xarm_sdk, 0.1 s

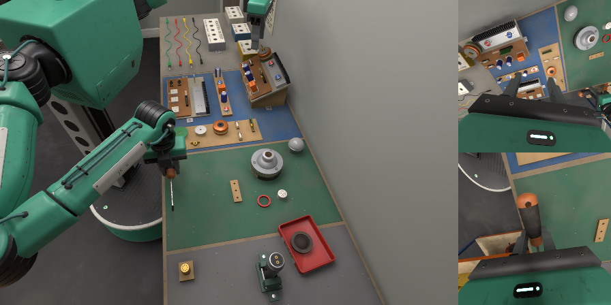R 414 -228 872, -1 -1 -100, 88 47 -1, 28. L 559 143 1110, 0 0 -100, 0 -100 0, 56. Base. Camera 709 -579 1497, -19 59 -78, 95 32 0
right.set_servo_cartesian([414.0, -228.3, 872.0, -179.5, 0.1, 118.1])
right.set_gripper_position(219)
left.set_servo_cartesian([559.4, 143.3, 1110.1, -179.8, -0.1, 0.1])
left.set_gripper_position(431)
base.move(0.0, 0.0, 0.0)

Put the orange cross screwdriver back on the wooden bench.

right.set_servo_cartesian([414.0, -228.9, 833.1, -179.4, 0.6, 118.1])
right.set_gripper_position(2)
left.set_servo_cartesian([559.4, 143.5, 1110.0, -179.8, -0.1, 0.1])
